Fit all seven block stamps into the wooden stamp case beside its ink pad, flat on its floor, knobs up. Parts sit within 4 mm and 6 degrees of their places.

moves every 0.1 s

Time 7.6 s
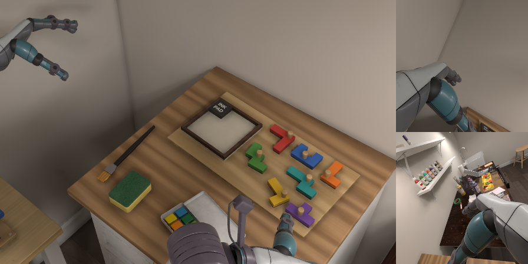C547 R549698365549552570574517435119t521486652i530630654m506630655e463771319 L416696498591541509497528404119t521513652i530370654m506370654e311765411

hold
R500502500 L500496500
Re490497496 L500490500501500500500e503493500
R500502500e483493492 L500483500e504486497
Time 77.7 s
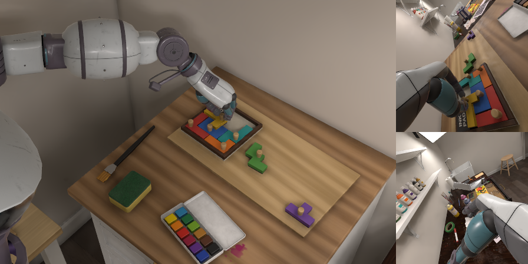C547 R616698328563552558559517421119t521486652i530630654m506630655e508765298 L513752500520595526414504551001t522457653i525427655m509444578e375683472

L500503500501500499500
L500506500501499499500
L499507500
L500505500t501493498i501507498
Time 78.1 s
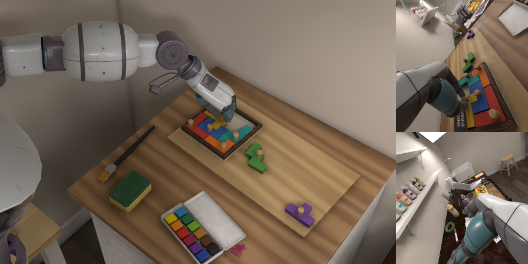C547 R616698328563552558559517421119t521486652i530630654m506630655e508765298 L513754500520594527414504550001t522457653i525427655m509444578e374684472

Lt500498499i500502499
Lt500501500i500499500
hold
Lt500501500i500499500
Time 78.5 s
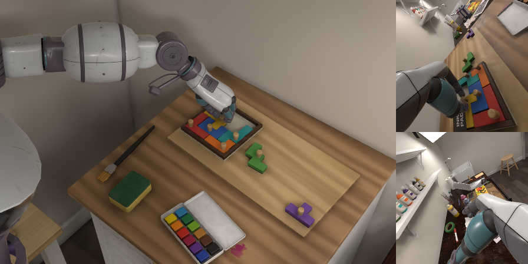C547 R616698328562552558559517421119t521486652i530630654m506630655e508765298 L513755500520594527414504550003t522458653i524425655m509444578e374684472

Lt500501500i500499500
Lt501503500i500497500
Lt500507500i499494500m500502503
Lt500506500i499495500m500501507
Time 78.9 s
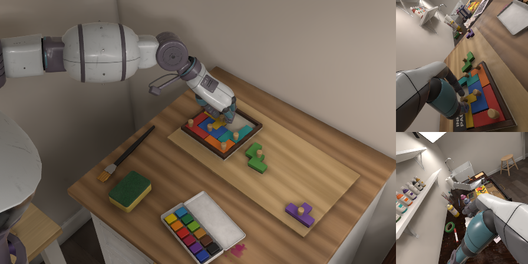C547 R616698328563552558559517421119t521486652i530630654m506630655e508765298 L513755500520594527414504551009t522463653i524421655m509445580e374684472

Lt499504500m500500507
Lm500500508
L500497500m500500508
L499493500t500501500i500499500
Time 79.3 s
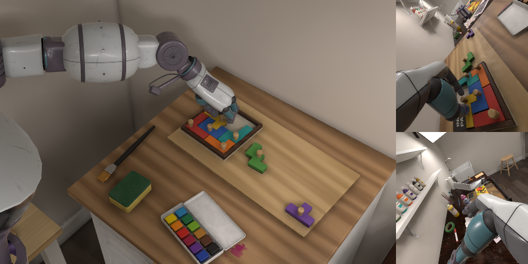C547 R616698328563552558559517421119t521486652i530630654m506630655e508765298 L513754500520594527414504551012t521465653i523419655m509446590e374684472

L499487501i499499500m500500503e498491502
L500483500m500500502
L505480495
L510481487500502500500
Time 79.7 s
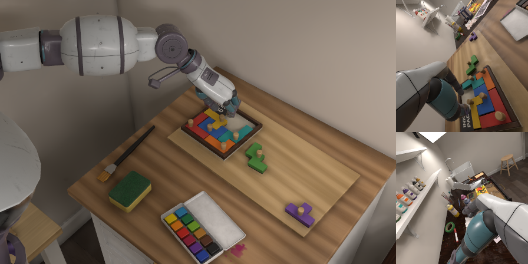C547 R615698328563552558559517421119t521486652i530630654m506630655e508765298 L513748498520594527414504551013t521466653i523418655m509446593e374681472

L519482478500503500500
L525484471501504501500
L530489462500506501500e525495503
L533492458500506501500e529496503
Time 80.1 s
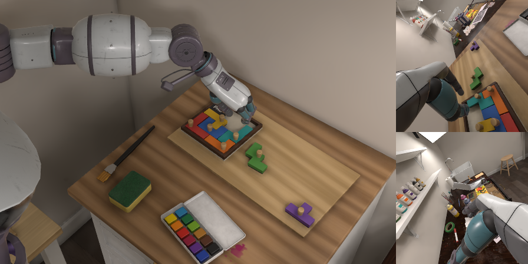C547 R616698328563552558559517421119t521486652i530630654m506630655e508765298 L523742486521594526418503557013t521466653i523418655m509446593e380679474

L532496459500506501500e530499502
L529504463500505501500e528504500
L523508472500504501500
L518510479500503500500
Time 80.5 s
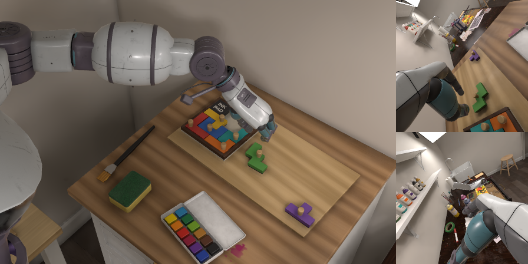C547 R616698328563552558559517421119t521486652i530630654m506630655e508765298 L535743472522594525421502562013t521466653i523418655m509446593e392680474

L510516486500502500500
L506518490500502500500
L503512496
hold
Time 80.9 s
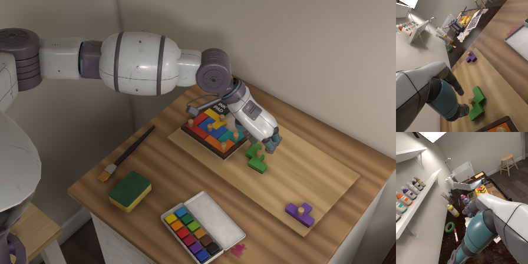C547 R616698328563552558559517421119t521486652i530630654m506630655e508765298 L537749469522594525423501563013t521466653i523418655m509446593e396683473

hold
hold
hold
L499504499
L499508498
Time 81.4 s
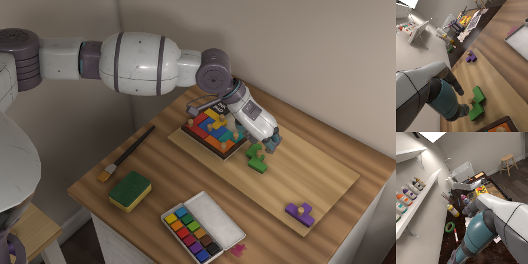C547 R616698328563552558559517421119t521486652i530630654m506630655e508765298 L537749469522594525423502563013t521466653i523418655m509446593e396683473

L499513498
L500513499t500498500i500502500
L499512499t500499500i500501500
L500508500t500496499i500504499m500500499
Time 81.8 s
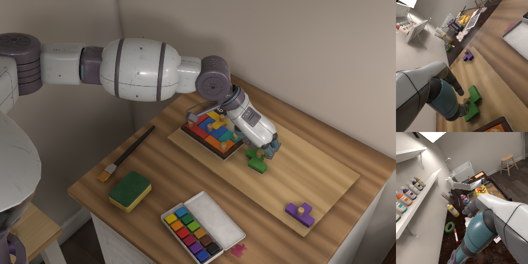C547 R616698328563552558559517421119t521486652i530630654m506630655e508765298 L537754468522594525423502563012t522465653i523419655m509446593e396686472

L500505500t500499500i500501500m499500500
hold
Lt500497500i500503500m500500499
Lt500493498i501507498m500500496
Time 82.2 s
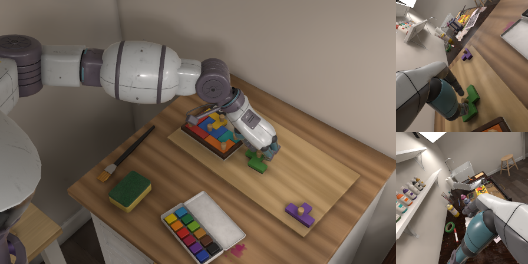C547 R616698328563552558559517421119t521486652i530630654m506630655e508765298 L537755468522594525423502563009t522463653i523421655m508446593e396687472

L500500501t500498500i500502500m500500501
Lt500497501i500503501m500500502
Lt500500501i500500501
Lt500497500i501504500
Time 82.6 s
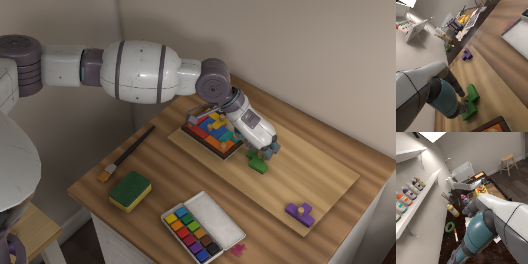C547 R616698328563552558559517421119t521486652i530630654m506630655e508765298 L537755468522594525423502563003t521459653i524425655m508446593e396687472

Lt500495500i501506500
Lt499500500i500501500
Lt500497499i500503499m500500499
Lt501493497i501506497m500500496
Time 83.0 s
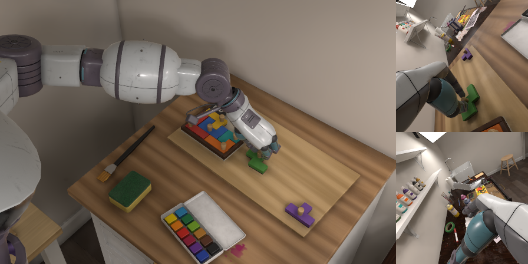C547 R616698328563552558559517421119t521486652i530630654m506630655e508765298 L537755468522594525423502563002t521459653i524426655m509446593e396687472

Lt501490497i501509497
Lm500500496
L500498500m500500496
L500496500m500500496e500494502
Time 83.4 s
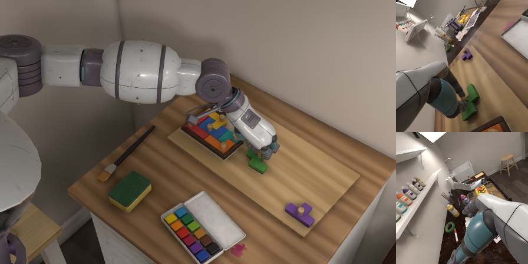C547 R616698328563552558559517421119t521486652i530630654m506630655e508765298 L537755468522594525423502563000t521457653i524427655m509446588e396686472

L500491500m500500496
L500484500m500500496
L499480500
L500478500m500500496
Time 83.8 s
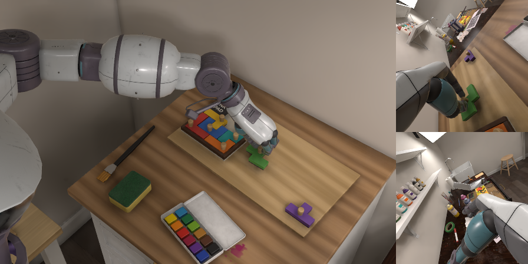C547 R616698328563552558559517421119t521486652i530630654m506630655e508765298 L537750468522594525423502563000t521457653i524427655m509446583e395683473

L500481500
L500487500t501492498m500499497
L500494500
L500498500
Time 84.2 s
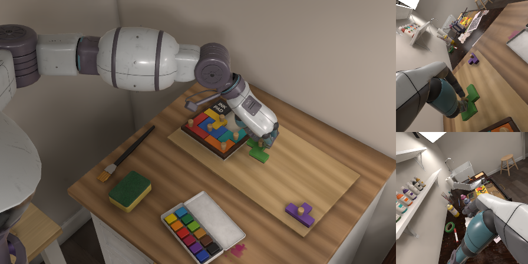C547 R616698328563552558559517421119t521486652i530630654m506630655e508765298 L537744468522594525423502563001t521457653i524427655m509445580e395681473

hold
hold
L497497507
L493494514500501500500
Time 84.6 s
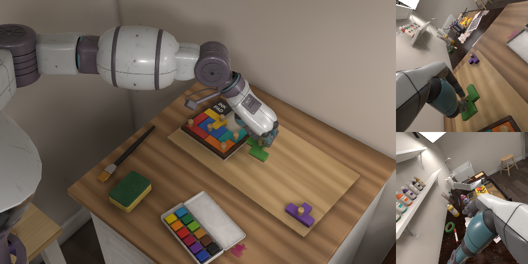C547 R616698328562552558559517421119t521486652i530630654m506630655e508765298 L536743470522594525423501563001t521457653i524427655m509445580e395681473

L488492524499502500500
L484494531499503500500e489495501
L481496539499503500500
L479498543499504500500
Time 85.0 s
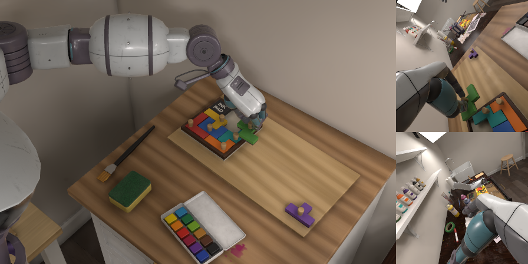C547 R615698328563552558559517421119t521486652i530630654m506630655e508764298 L530741483523594523425502566001t521457653i524427655m509445580e390679474

L479501542499504501500
L482503537499503501500
L487504529500502500500
L490507522500502500500e498501500
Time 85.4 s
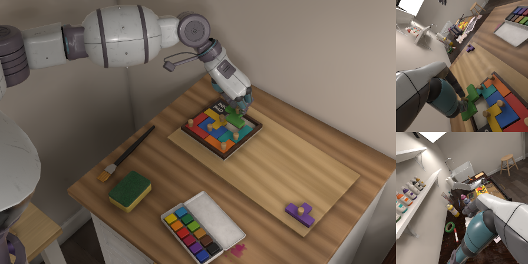C547 R616698328562552558559517421119t521486652i530630654m506630655e508764298 L523742497524595521428503570001t521457653i524427655m509445580e388681473

L493511514
L496513509
L498514503
L499511501
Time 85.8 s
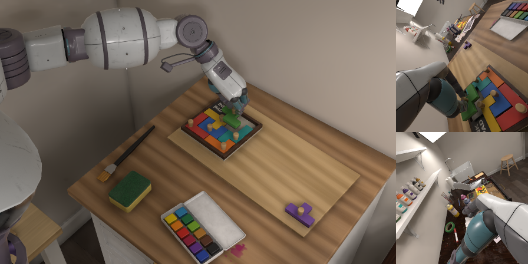C547 R616698328563552558559517421119t521486652i530630654m506630655e508765298 L521747500524595521429503570001t521457653i524427655m509445580e388683473

L500509500
L500506500
hold
hold
